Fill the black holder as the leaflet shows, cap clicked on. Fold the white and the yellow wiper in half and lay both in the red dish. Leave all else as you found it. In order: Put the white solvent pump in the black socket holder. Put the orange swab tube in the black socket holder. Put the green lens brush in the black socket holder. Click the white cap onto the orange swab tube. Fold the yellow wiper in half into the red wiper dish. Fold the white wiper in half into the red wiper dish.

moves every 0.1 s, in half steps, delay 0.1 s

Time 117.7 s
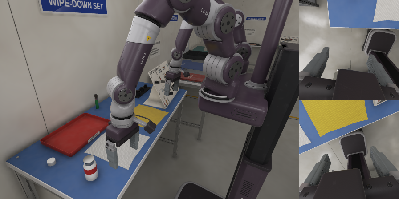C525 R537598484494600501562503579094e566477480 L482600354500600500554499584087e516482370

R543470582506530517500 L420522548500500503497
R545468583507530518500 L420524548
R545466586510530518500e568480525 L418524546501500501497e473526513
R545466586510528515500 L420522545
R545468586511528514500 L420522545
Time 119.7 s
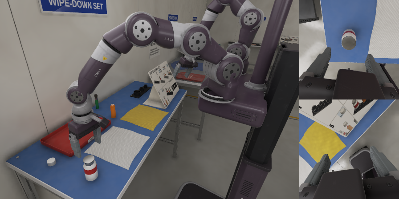C525 R554585520472594520586516548094e597469490 L446611373500600500554500584081e495504382

hold
L500516503
L497536503
L494552503
L493562504
L497562503
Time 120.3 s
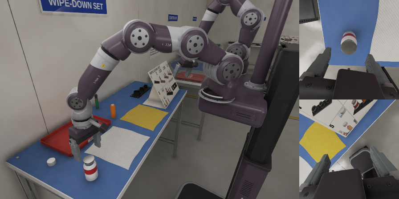C525 R554585520472594520586516548094e597469490 L445618374500600500554500584081e492510382

L500554500
L503552500
L503550500
L501544501
L501534501
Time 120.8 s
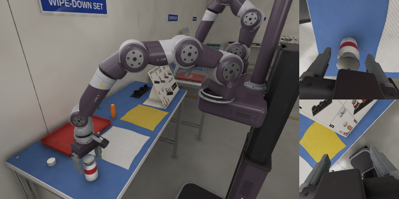C525 R554585520472594520586516548094e597469490 L444634374501600500554499584081e489524382

L503518500
hold
hold
hold
L501498501499500501460
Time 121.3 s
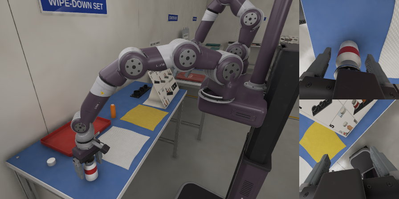C525 R554585520472594520586516548094e597469490 L444639374500600500554500584081e489529382

L501500501499500501460
L503500500500500500460
L503498500
hold
L501496501500500500460
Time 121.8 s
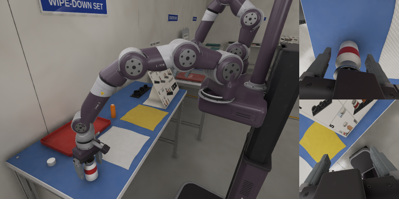C525 R553585520472594520586516548094e597469490 L444640374500600500554500584080e489529382

L503498500500500500460
L503498500500500500490
L503498500500500500490
L503498500500500500490
hold
hold
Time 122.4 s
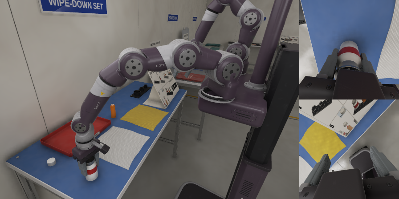C525 R554585520472594520586516548094e597469490 L444640374500600500554500584050e489529382

R517500505500502497500 L504478504499500501500
R533500512500504494493e503492508 L511462511e501482504
R551500522500504492500 L532462539e506448523
R567500529498504490488 L553472569
R577500533497504489500 L565480583
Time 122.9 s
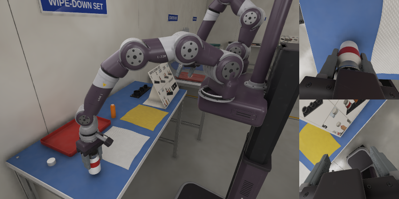C525 R561585523477595520588512546094e598468491 L448634380499600500554501584050e490522384

R582500536496504487482 L566482584
R584500537494506486500 L566484584
R587500534494506486495 L565484583
R582500530494504486500 L562484577
R577500527494504489495 L559486574
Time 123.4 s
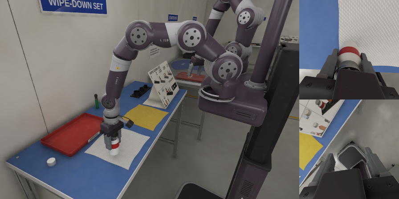C525 R581585531489598516591503542071e603466496 L465630403499600499554501584050e494509399

R575498529491504492500 L562486577
R580498530490504490494 L563484581
R581500532490506490500 L563484584
R581500529490506493496 L566484584
R577498527490504493500 L565484583504500499500
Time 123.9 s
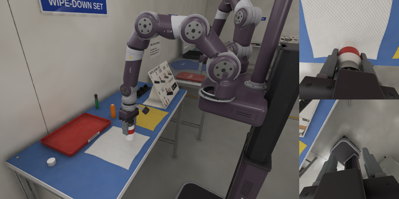C525 R601585540497600508593500538056e610466503 L481626425499600499554502584050e501503416

R568498525490502496500 L563486579
R553500518491502497500 L550488563
R537498511494502497500 L534490545
R521498504 L520494525
R508498500500502497497
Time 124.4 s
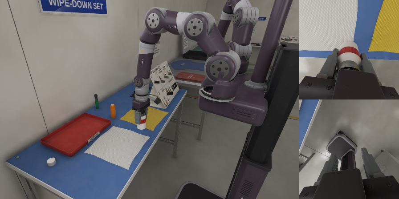C525 R614586546499600500593501536056e616468509 L493623442499600500554501584050e510499430

hold
hold
L501498499
hold
hold
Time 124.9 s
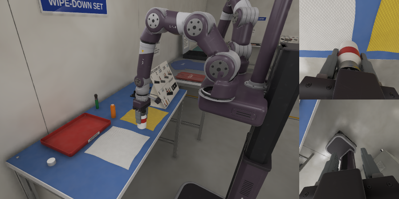C525 R615586546500600500594500535053e616468510 L494623442500600500554500584050e510499431

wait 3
R500498497 L500498497
R499498496 L497498497
hold
hold
R501498499
B502498501
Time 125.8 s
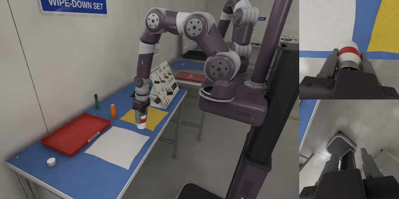C525 R614585545500600500594500535053e616468509 L493623442500600500554500584050e510499431

B507493502
B514487504
B521481505
B527475507
L500500506 B532470509
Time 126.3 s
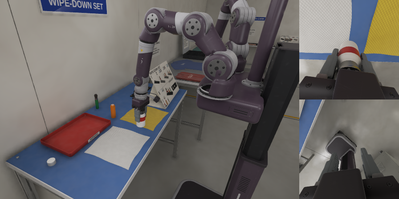C525 R612585552500600500593500536053e613468517 L491623447499600501553500585050e508499438

B537466510
B541462511
R500498500 B545458512
B548455513
B550454514
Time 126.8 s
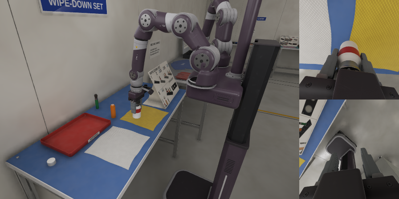C525 R599585580500600500592500540053e602468545 L483623471500600500550500587050e501499461

B551453514
B551454514
B550454514
B548456513
L501498496500500500500 B545458512
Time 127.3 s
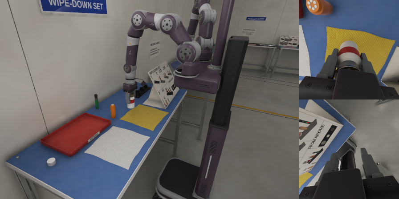C525 R581585617500600500589500545053e586468581 L471623501500600500545500589050e489499492

B541461511
B538465510
B533470509
B527475508
B521480506
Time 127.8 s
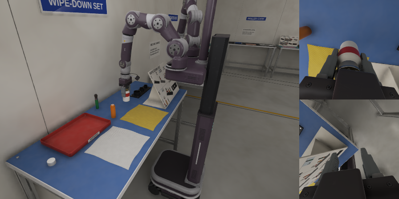C525 R565586645500600500587500548053e572468609 L460623525500600499541501591050e479499516

B515486504
B508492502
hold
hold
hold
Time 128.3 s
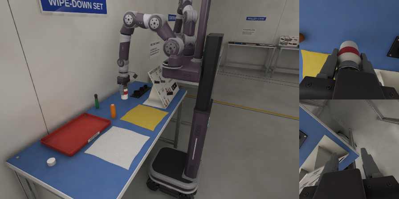C525 R560585654500600500587500550053e568468617 L457623532500600500540500592050e475499524

hold
hold
hold
hold
hold
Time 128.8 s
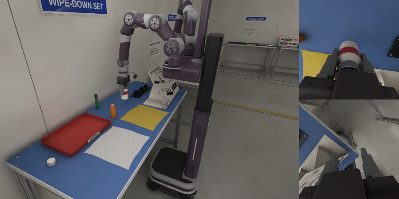C525 R560585653500600500587500550053e568468618 L457623532500600500540500592050e475499524

hold
hold
L510494518
L517492542
L528488566501500499500
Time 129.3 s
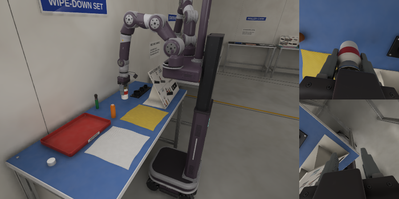C525 R560585653500600500587500550053e568468618 L458623533500600500540500592050e476499525

L538486584
L542490594
L542496597
L544504599
L542512597
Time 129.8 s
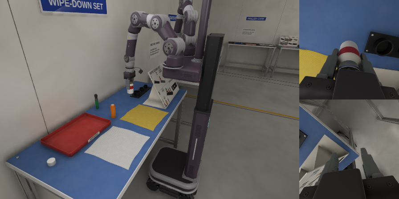C525 R560585653500600500587500550053e568468618 L466621556500600499540501592050e485498540

L541520593503502500500
L536522586
L530520566
L520512545
L510506521
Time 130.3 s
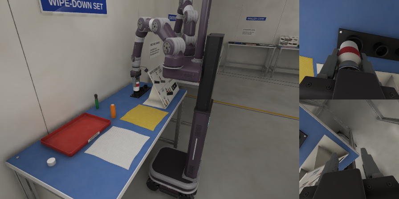C525 R560585653500600500587500550053e568468618 L475627580500600499541501591050e494507555

hold
hold
hold
L499510493
L497524489
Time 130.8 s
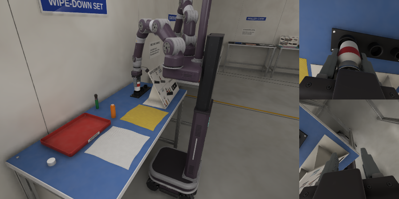C525 R560585653500600500587500550053e568468618 L476628583500600500541500591050e495508557

L498532490
L500532494
L500530497
L501526499
L501514499
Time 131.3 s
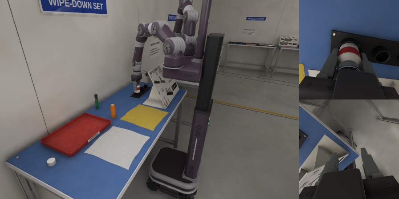C525 R560585653500600500587500550053e568468618 L476636582500600500541500591050e493515558

hold
hold
hold
L500504497501500499523
L500502497
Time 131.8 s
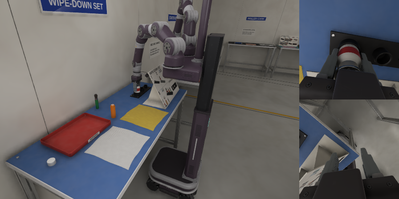C525 R560585653500600500587500550053e568468618 L476637582500600500541500591050e493517558

L501496499
L503484497
L503468497
L501448496
L500422497
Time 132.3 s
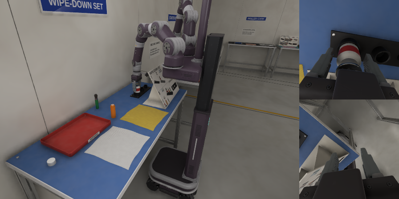C525 R560585653500600500587500550053e568468618 L476635582500600500541500591073e493514557

L499406493
L490420465
L478448434
L468478410
L464498397497500500497
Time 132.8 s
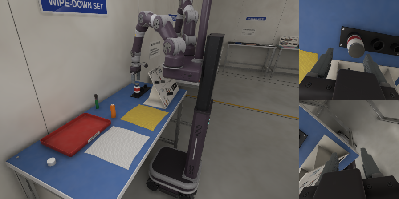C525 R560585653500600500587500550053e568468618 L474615575500600501541499591073e494496549

L463506392
L463508392
L465508390
L465508390
L462508390
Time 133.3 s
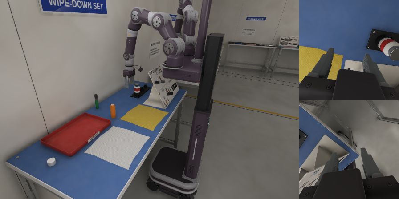C525 R560585653500600500587500550053e568468618 L464616547501600501541499591070e484493533

L463508389
L462508390
L462508390499500501497
L465508390
L466508391
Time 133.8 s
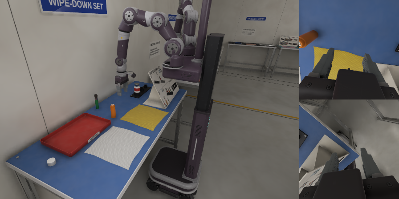C525 R560585653500600500587500550053e568468618 L455619518501600501541498591067e475495512

L466508391496500501500
L466506397
L474504418
L482504444
L493502470
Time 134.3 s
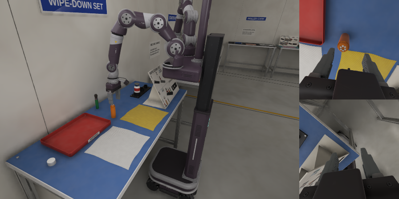C525 R560585653500600500587500550053e568468618 L446621492500600501541499591067e471498493

L498498490
hold
hold
L496514507
L490532516
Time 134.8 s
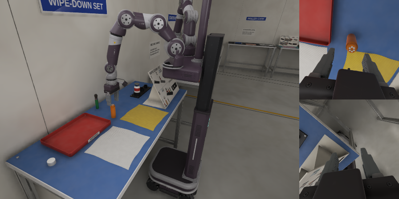C525 R560585653500600500587500550053e568468618 L445621489500600500541500591067e470499491

L493546513
L497552503
L501550499
L504538499
L503520500
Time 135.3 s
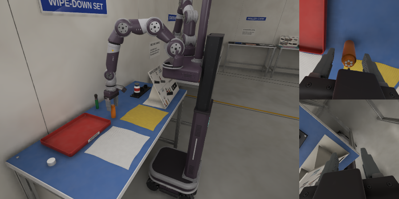C525 R560585653500600500587500550053e568468618 L443633491501600500541500591067e466510492

L503506500
hold
L501498499
L501498499500500500460
L501500499500500500460
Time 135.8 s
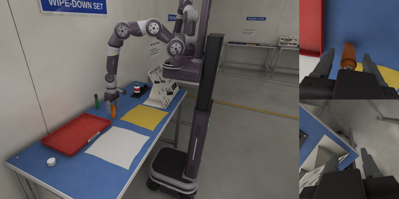C525 R560585653500600500587500550053e568468618 L444636491500600500541500591067e465512492

L501500499500500500460
L501500499500500500467
hold
hold
L503480503
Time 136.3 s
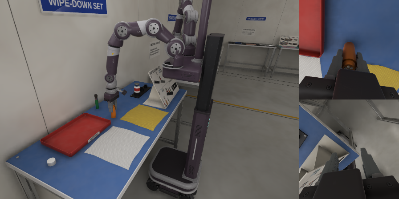C525 R560585653500600500587500550053e568468618 L444636491500600500541500591031e465512492

L507460510
L517452539
L530452569
L536454586
L536454589503500500500
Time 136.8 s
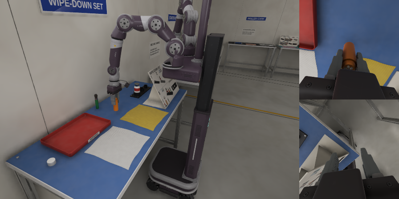C525 R560585653500600500587500550053e568468618 L448626501500600499541501591031e468503499

L536454589
L538454587
L539454589
L539454589
L538456590
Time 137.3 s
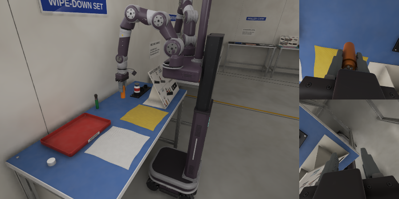C525 R560585653500600500587500550053e568468618 L457614526499600499541501591031e478491516

L536458592
L538464593
L539472594
L539480597
L541488596
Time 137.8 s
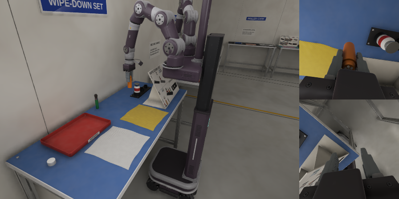C525 R560585653500600500587500550053e568468618 L466604551499600499541501591031e490485531

L542494597
L539498597
L541500599
L541502599
L542502597504500499500
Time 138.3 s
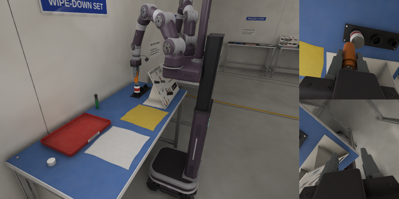C525 R560585653500600500587500550053e568468618 L476604578499600499541502591031e499488545

L541502596
L536506589
L532516576
L520534548
L510552521
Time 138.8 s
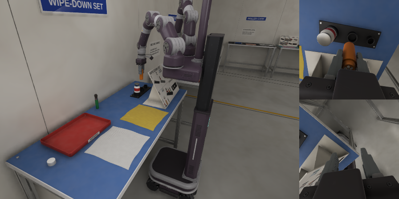C525 R560585653500600500587500550053e568468617 L485607601500600499541501591031e505497558

L503562506
L500562500
L500554497
L500542497
L501522499
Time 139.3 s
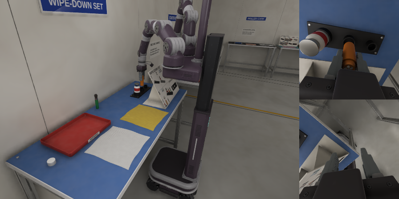C525 R560585653500600500587500550053e568468617 L485623603500600500541500591031e504509564

hold
hold
hold
L499512496
L497528494
L499534493
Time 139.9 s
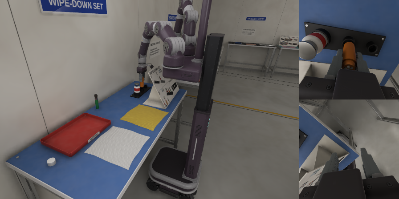C525 R560585653500600500587500550053e568468617 L485626603500600500541500591031e504513564

L500532494
L500530497
L500528497
L500516497
hold
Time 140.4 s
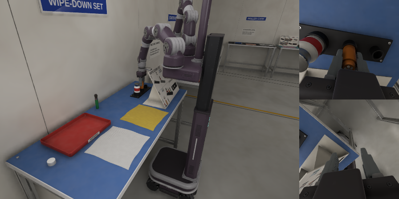C525 R560585653500600500587500550053e568468617 L485634603500600500541500591031e503520566

hold
hold
L500504497500498500523
L500502497
L500498497500500500500
